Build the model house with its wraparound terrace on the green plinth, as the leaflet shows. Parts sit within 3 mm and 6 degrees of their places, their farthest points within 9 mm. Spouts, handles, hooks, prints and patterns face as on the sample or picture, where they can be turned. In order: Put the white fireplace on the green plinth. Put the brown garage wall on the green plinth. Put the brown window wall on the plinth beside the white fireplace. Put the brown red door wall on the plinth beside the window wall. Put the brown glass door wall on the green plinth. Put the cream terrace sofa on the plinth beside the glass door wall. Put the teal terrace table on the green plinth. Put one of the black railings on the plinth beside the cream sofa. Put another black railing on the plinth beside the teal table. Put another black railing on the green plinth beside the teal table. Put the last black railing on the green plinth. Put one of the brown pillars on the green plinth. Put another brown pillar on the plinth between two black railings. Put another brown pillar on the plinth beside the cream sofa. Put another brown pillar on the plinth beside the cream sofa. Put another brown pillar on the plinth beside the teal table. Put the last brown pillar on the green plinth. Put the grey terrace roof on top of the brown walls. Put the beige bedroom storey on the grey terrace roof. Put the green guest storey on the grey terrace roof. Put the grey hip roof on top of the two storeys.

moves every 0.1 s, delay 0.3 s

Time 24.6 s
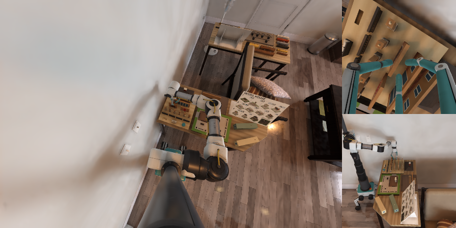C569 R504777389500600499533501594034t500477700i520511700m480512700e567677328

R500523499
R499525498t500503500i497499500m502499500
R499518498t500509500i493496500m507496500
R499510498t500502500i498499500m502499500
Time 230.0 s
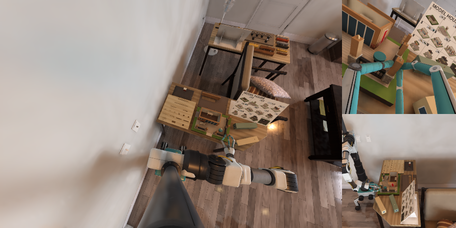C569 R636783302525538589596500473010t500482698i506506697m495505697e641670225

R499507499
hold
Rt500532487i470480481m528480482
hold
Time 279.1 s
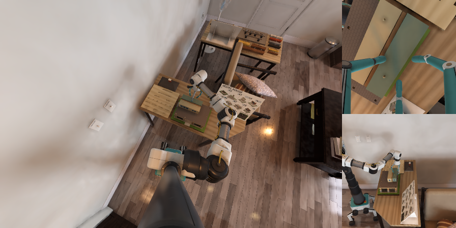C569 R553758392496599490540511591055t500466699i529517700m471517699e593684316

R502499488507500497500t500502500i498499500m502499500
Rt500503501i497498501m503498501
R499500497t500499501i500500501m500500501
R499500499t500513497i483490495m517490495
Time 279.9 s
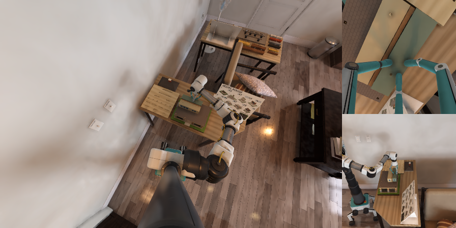C569 R555758389500600500540500592022t500480698i513508697m487508697e601687309

R498503499
R498505499m499500500
R499508499
R499510499
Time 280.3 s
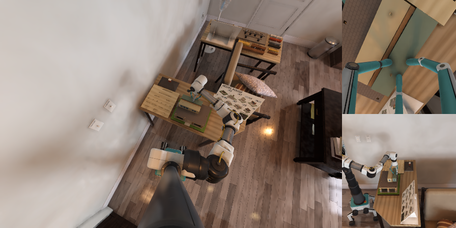C569 R555759389500600500540500592038t500475699i522513699m479513699e601687310

R499512499i500500501
R498513499t500499501m499500501
hold
Rm499501501
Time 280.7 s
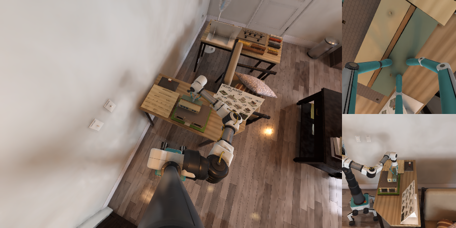C569 R555760390500600500540500592038t500475699i522512699m478512699e601688310

hold
hold
R499502498e503498499
R499493498t500496500i504502501m496503501
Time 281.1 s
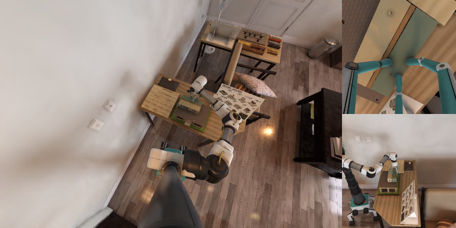C569 R555760391500600500540500592038t500475699i522512699m478512699e600688311

R499484498t500492500i507504501m493505501
R499476498t500492500i508504501m492505501
R498477498t500498500i503502500m497502500
R498485498
Ri499499499m502499499
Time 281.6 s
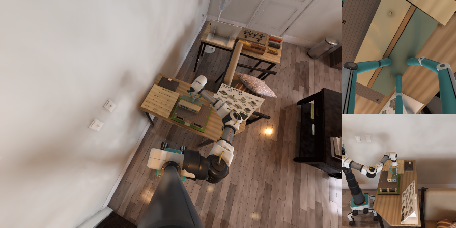C569 R555758389500600499540501592050t500468699i527515700m473516700e601686310

Rt500501500
Rm501499500
hold
hold
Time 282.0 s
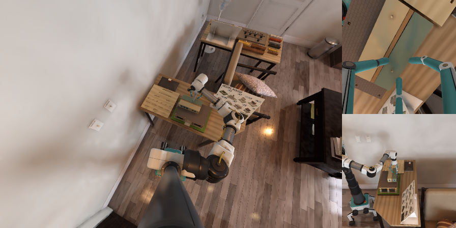C569 R555754389500600500540500592051t500468699i528516699m472516699e602685310

B504504501
B512512503
B521522506
B528531508
B535539510
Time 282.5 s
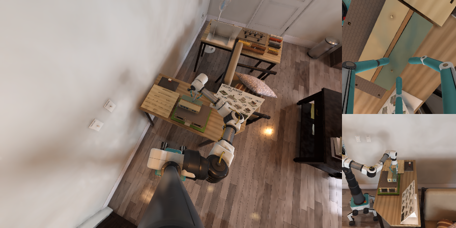C569 R554754389500600500540500592050t500469699i527515699m473516700e600685312

B541545511
B545549512
B546550513
B546550513
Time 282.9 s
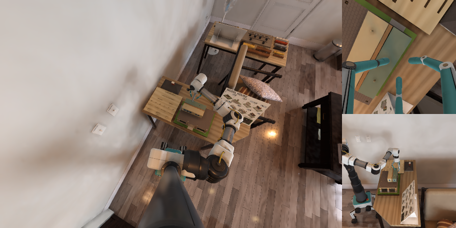C569 R551754390500600500540500592050t500469699i527515699m473516700e595685315

B545548513
B543545512
B538540511
B531534509
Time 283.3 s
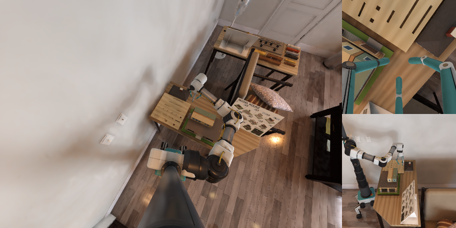C569 R554754389500600500540500592050t500469699i527515699m473516700e599685313

B524526507
B516517505
B507508502
hold
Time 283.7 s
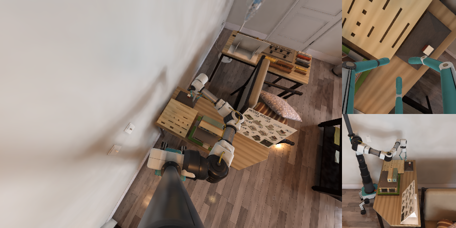C570 R556754388500600499540501592050t500469699i527515699m473516700e603685310

hold
hold
hold
hold
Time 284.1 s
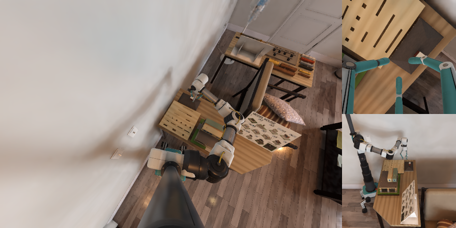C569 R557754388500600499540500592050t500469699i527516699m473516700e605685309

hold
hold
hold
hold
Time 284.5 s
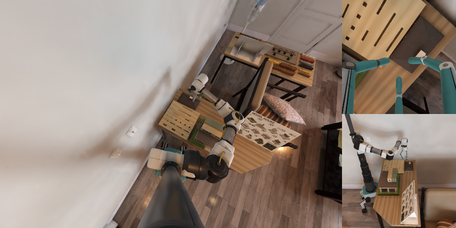C569 R555754389500600500540501592050t500469699i527516699m473516700e601685310

hold
R499504505500501500500
R499511513500502500500
R498522524500503500500
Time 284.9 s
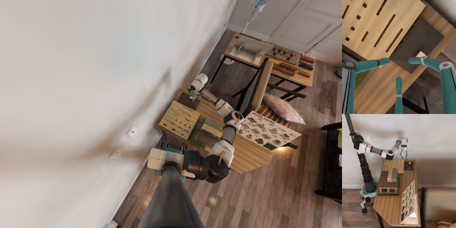C569 R555754389500600500540500592050t500469699i527516699m473516700e602685310

R498531532501505500500
R498537537501505499500
R498540538501506499500
R498542535501505499500
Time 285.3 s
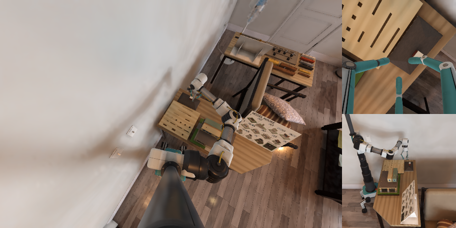C569 R554759395500600499542501591050t500469699i527515699m473516700e596686313

R498542530501505499500
R499538522
R499532514
R499521507
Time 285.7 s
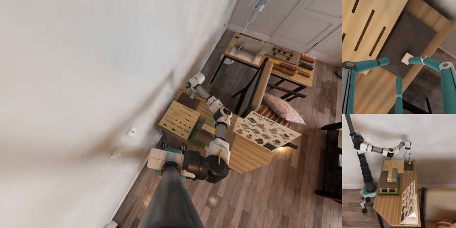C569 R554772406500600499548501588050t500469699i528515699m473516700e582689319

hold
hold
hold
hold
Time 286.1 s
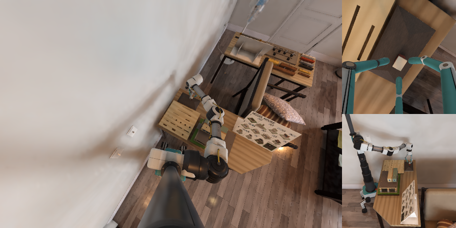C569 R554781410500600500549500587050t500469699i528515699m473516700e574691321

R500507501
R501515502500501500500
R502523504
R501524504
R501518503501500500500
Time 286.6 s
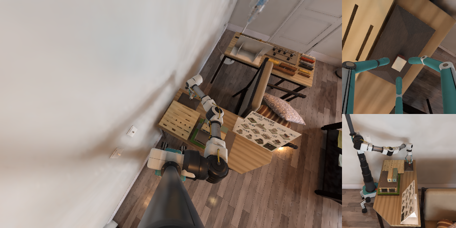C569 R555782410500600500549500587050t500469699i528515699m473516700e572691321

hold
hold
Rt500503500i498499500m503499500
Rt500508500i493497500m507496500
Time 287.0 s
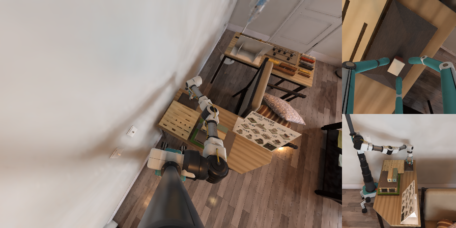C569 R555789412500600500550500587050t500469699i528515699m473516700e565692323

Rt500512500i490495500m510494500
Rt500501500i499500500m501499500
Rt500504498i494496498m507496497
Rt500518494i480488493m521488492
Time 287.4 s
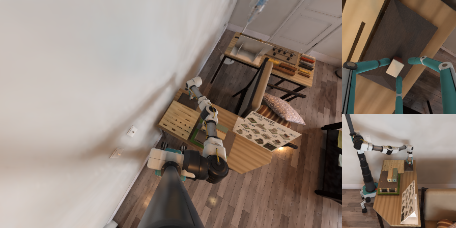C569 R556790412500600500549500587039t500474700i523513699m478513700e565692323

Rt500528491i468481487m532481486
Rt500524492i478485491m523484490
Rt500525491i490484494m510483494
Rt500526491i491483494m509482494
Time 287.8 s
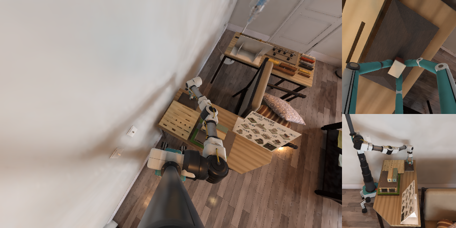C569 R556790412500600500550500587019t500480698i510509696m491510696e565692322

Ri491482494m509480494
R499494498t500525491i491481493m509479493
R499489497
R499482498i492481493m508479493
R499478498t500526491i492480493m507478493e514492500
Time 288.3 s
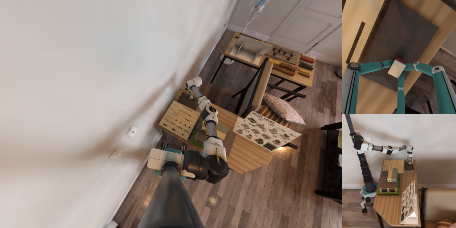C569 R556790412500600500550500587014t500479698i506508696m496508696e565692322

R498481498m506478493e510492501
R499487498t500528490i493480493m506478493
Ri494480494m505478494
hold
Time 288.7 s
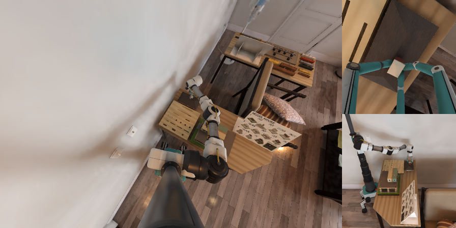C569 R556785412500600501550499587014t500478699i506507695m496507696e570691322

Ri495480495m503477494
Ri496480494m502477494
Ri497480495
Ri498480495m501479495
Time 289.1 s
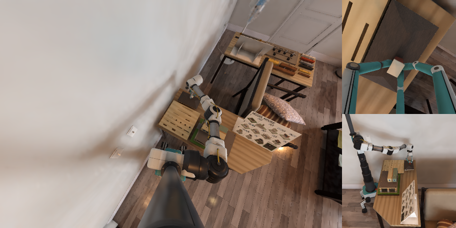C569 R555784412500600501550499587013t500478699i506507696m495507696e570690322

R498498498
R498498497
hold
hold
